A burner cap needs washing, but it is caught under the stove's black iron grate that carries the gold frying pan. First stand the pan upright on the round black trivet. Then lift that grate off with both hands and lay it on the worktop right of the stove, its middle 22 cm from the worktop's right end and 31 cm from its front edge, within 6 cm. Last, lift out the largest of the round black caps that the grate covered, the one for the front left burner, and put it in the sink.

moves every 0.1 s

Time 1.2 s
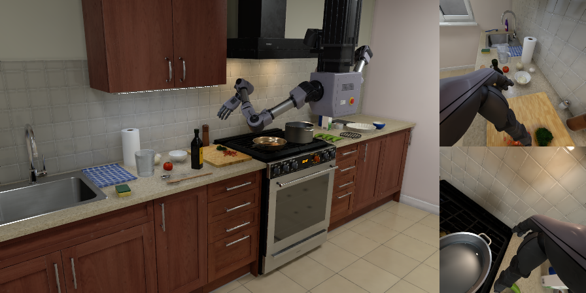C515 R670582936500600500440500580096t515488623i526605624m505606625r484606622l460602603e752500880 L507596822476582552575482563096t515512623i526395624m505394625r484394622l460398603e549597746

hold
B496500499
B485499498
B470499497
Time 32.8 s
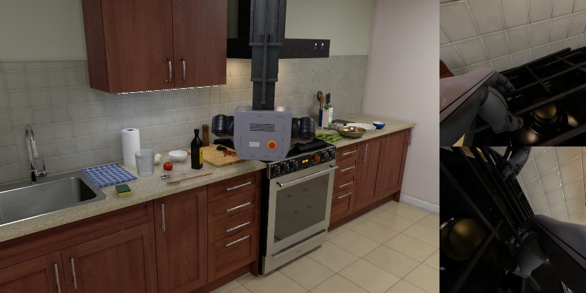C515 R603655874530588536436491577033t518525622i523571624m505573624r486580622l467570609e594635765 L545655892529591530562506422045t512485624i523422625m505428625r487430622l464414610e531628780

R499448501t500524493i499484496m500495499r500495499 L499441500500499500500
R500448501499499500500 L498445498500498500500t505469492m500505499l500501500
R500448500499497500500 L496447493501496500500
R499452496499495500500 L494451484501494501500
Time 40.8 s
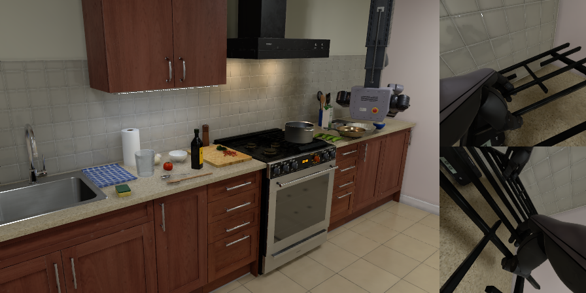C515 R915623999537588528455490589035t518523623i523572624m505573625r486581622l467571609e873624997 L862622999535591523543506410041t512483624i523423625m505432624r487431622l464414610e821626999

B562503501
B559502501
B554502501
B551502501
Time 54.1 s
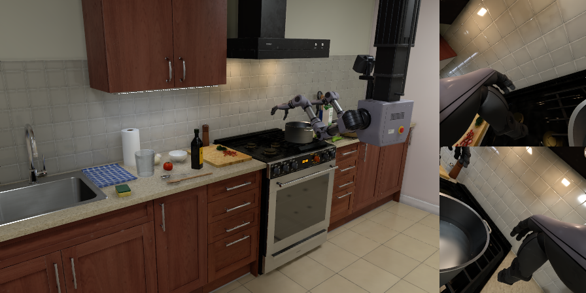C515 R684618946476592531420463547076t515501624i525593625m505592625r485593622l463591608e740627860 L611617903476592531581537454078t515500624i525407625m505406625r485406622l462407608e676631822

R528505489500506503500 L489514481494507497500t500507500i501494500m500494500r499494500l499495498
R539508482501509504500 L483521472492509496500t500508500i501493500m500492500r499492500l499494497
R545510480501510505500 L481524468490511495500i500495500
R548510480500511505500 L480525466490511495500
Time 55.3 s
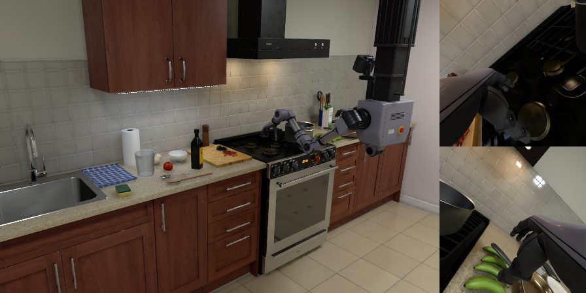C515 R740628922475585546456448573076t515501624i525593625m505592625r485593622l463591608e774666841 L591652867500600501556501417095t515508624i526398625m505398625r484398622l462404606e648648797

R533507487500507503500 L498529497499501499500
R519504493500504502500 L500518500499500500500
hold
hold
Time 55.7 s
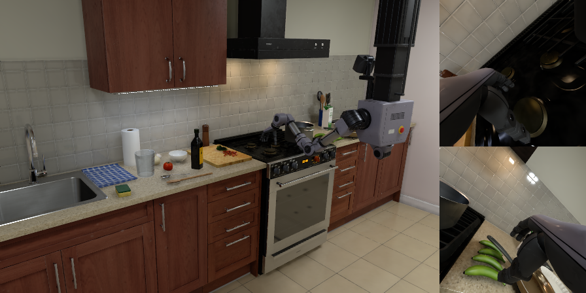C515 R747629919475585547461447575076t515501624i525593625m505592625r485593622l463591608e786669838 L591658867500600500556500417095t515508624i526398625m505398625r484398622l462404606e649651794

hold
hold
hold
R500500500 L500500501
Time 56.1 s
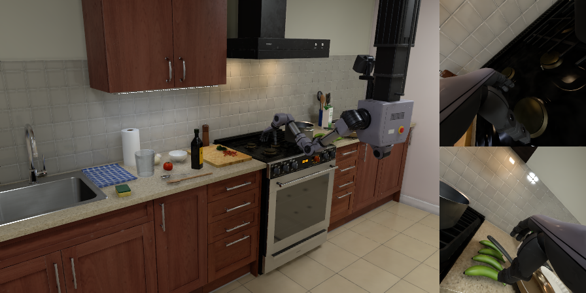C515 R746629919475585547461447575076t515501624i525593625m505592625r485593622l463591608e786669838 L591658867500600500556500417095t515508624i526398625m505398625r484398622l462404606e649651794

R501500501
L501500501
hold
hold
hold
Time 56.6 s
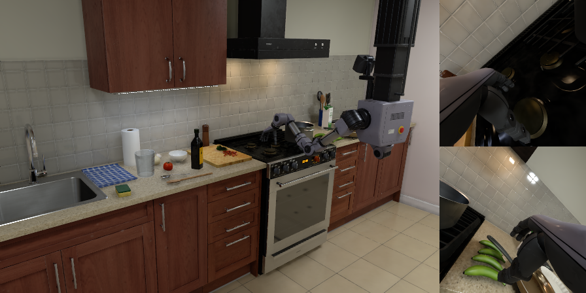C515 R747629919475585547460447575076t515501624i525593625m505592625r485593622l463591608e787669838 L591658867500600500556500417095t515508624i526398625m505398625r484398622l462404606e649651794

L500511499
L500522498
L501530498
L500529499501500500500
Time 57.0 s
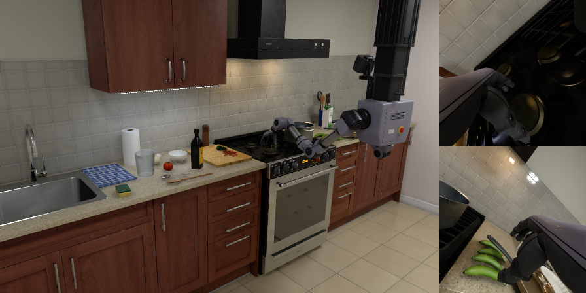C515 R747629919475585547460447575076t515501624i525593625m505592625r485593622l463591608e787669838 L591666867500600500556500417095t515508624i526398625m505398625r484398622l462404606e650654792

R500500500 L500524500
L500519499
L500510500
hold
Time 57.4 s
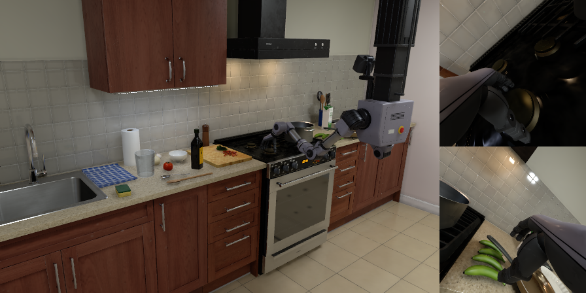C515 R747629919475585547460447575076t515501624i525593625m505592625r485593622l463591608e787669838 L591673867500600500556500417095t515508624i526398625m505398625r484398622l462404606e652656789

hold
hold
Lt500497500i500503500m500502500r500502500l501503501
Lt500493500i499506500m500506500r500505500l501506502
Lt500491500i499509500m500509500r501508500l501506502
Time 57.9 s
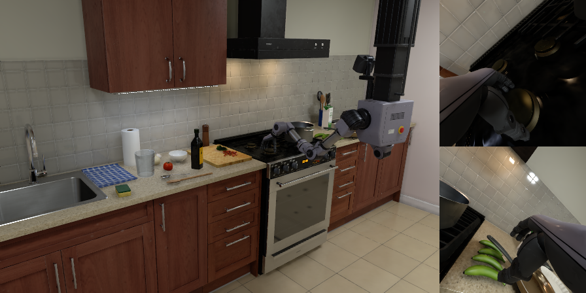C515 R747630919475585547460447575076t515501624i525593625m505592625r485593622l463591608e787669838 L591673867500600500556500417087t515504624i525403625m505402625r485401622l463411609e652656789

Lt500499500i499510500m500511500r501510500l501505501
Li500505500m500511500r501511500
Lt500496501i500501500m500500501r500505500l500498499
Lt501485501i500502500m500499500r500503500
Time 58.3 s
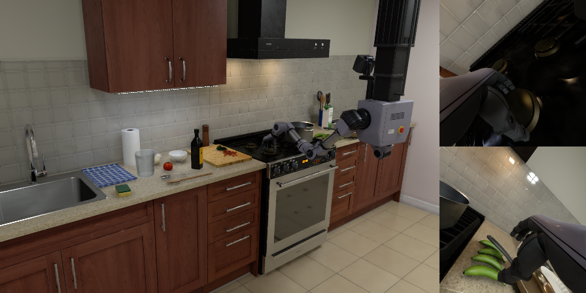C515 R747629919475585547460447575076t515501624i525593625m505592625r485593622l463591608e787669838 L591673867500600501556500417082t515506624i525409625m505409625r486412622l464417611e652656789

Lt501476501i500507501m500500499
L500498500t501474500i499511500m500505499
L500492501t501476500i499512501m500506500
L499483501t501478500m500507500
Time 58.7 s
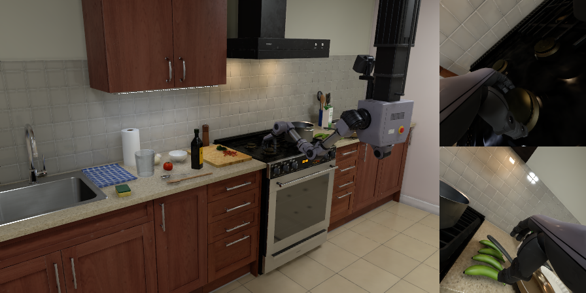C515 R747630919475585547460447575076t515501624i525593625m505592625r485593622l463591608e787669838 L592672867500600500556500417078t514500624i525407625m505406625r486412622l464416611e652656789

L497471499501500501500r500503500
L495463495502500502500i499514501m500508500
L490457487504500503500
L484456479506500504500
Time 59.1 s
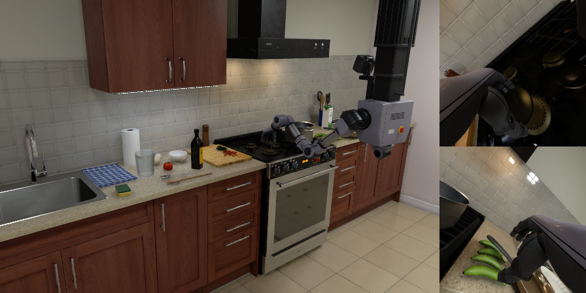C515 R747629919475585547460447575076t515501624i525593625m505592625r485593622l463591608e787669838 L589657864497600505556506417078t514500624i525408626m505406625r486413622l464416611e648653790

L478459471509500506500
L475464466511500507500
L473469463511500508500
L472470463512500509500
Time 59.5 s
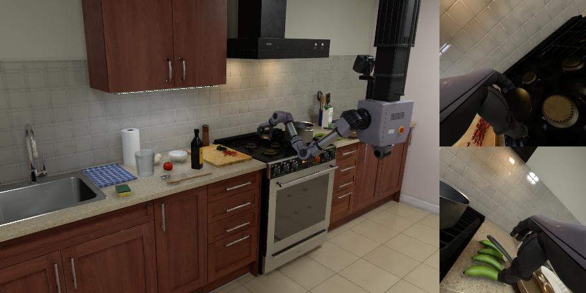C515 R747629919475585547460447575076t515501624i525593625m505592625r485593622l463591608e787669838 L578642850486597520554524420078t514500624i525408626m505406625r486413622l464416610e635653773

L472470463512500509500
L474472464512500508500
L476474468511501507500
L480479474509501505500
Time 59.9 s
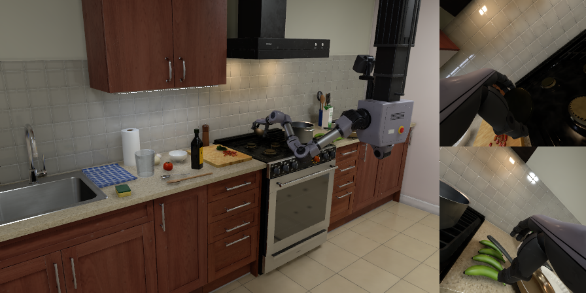C515 R747630919475585547460447575076t515501624i525593625m505592625r485593622l463591608e787669838 L568632838477591533551540424078t514500624i525408626m505406625r486413622l464416610e621644743

L488487485506500503500
Lt503478500i499513500
L500500500
hold
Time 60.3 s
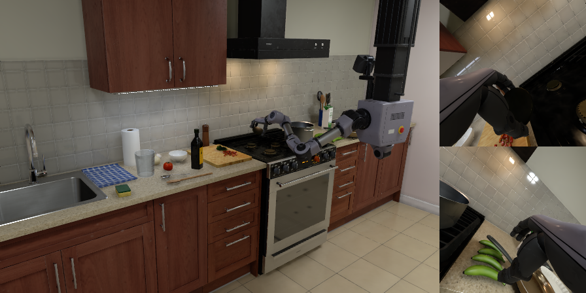C515 R747629919475585547460447575076t515501624i525593625m505592625r485593622l463591608e787669838 L565629835475589538550546426078t516500624i525408626m505407625r486413622l464416610e618637733

hold
B499504501
B496512502
B492523503
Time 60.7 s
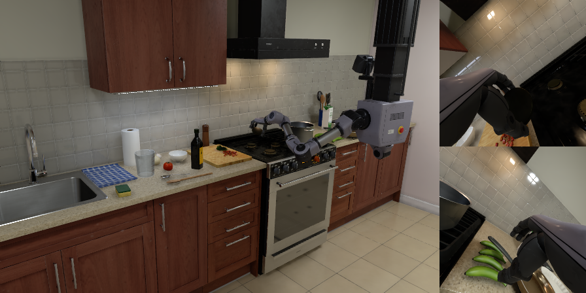C515 R745629918475585547460447575076t515501624i525593625m505592625r485593622l463591608e786669837 L563629833475589538550546427078t516500624i525408626m505407625r486413622l464415610e616637731

Lt500478500r500501500 B488533505
B486542506
B483549508
B481556508
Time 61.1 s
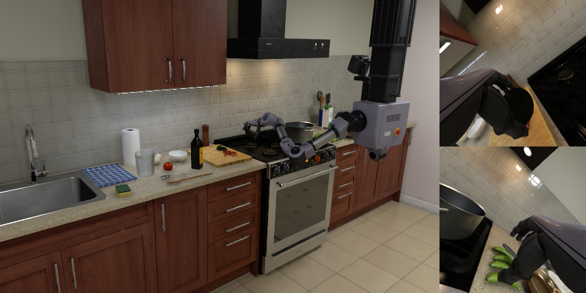C515 R729629904474585546459447574076t515501624i525593625m505592625r485593622l463591608e773669825 L548629815474589537552546427078t515500624i525408626m505407625r486413622l464415610e605637717

B479561509
B478564510
B476568511
B475569511
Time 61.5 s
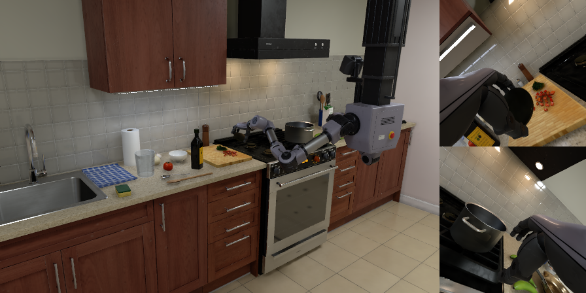C515 R708629885473585545457447573076t515501624i525593625m505592625r485593622l463591608e752669806 L530629792473589537553546429078t515500624i525408626m505407625r486413622l464415610e588637693

B475570511
B477567510
B478565510
B479559509
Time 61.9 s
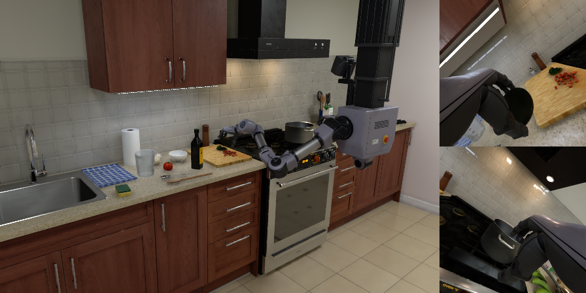C515 R685630862472585545455447572076t515501624i525593625m505592625r485593622l463591608e731669785 L509629764472589536555546430078t515500624i525408626m505406625r486413622l464415610e570637666

B481555509
B483548507
B486540506
B489532505
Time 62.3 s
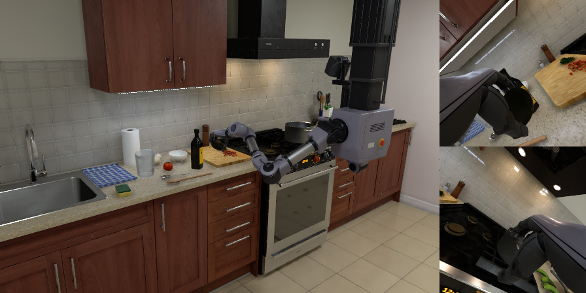C515 R666630843471585544453447571076t515501624i525593625m505592625r485593622l463591608e716669768 L494629741471589535557546432078t515500624i525408626m505407625r486413622l464415610e558637647

B493522504
B496512502
B499505500
B501505500
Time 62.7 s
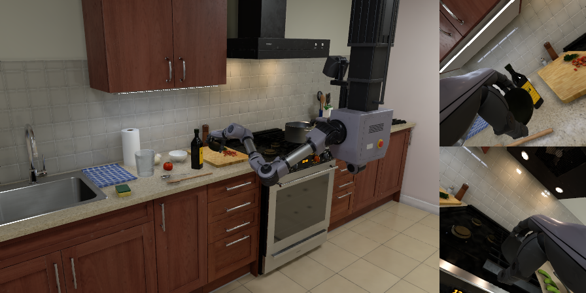C515 R663630840471585544453447571076t515501624i525593625m505592625r485593622l463591608e711669763 L491629737471589535557546432078t515500624i525408626m505407625r486413622l464414610e554637641

B504510500
B506517499
B508523499
B510529499
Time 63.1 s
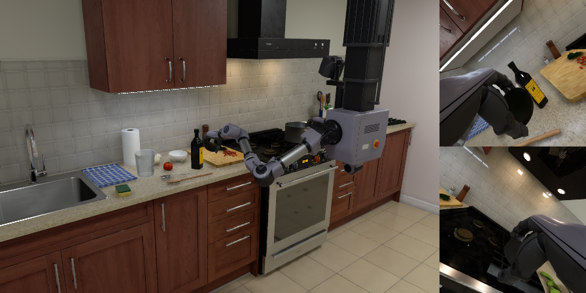C515 R657629838471585544453447571076t515501624i525593625m505592625r485593622l463591608e705669762 L485629736471589535557546432078t515500624i525408626m505407625r486413622l464414610e548637639

B512535499
B514541498
B516545498
B517550498
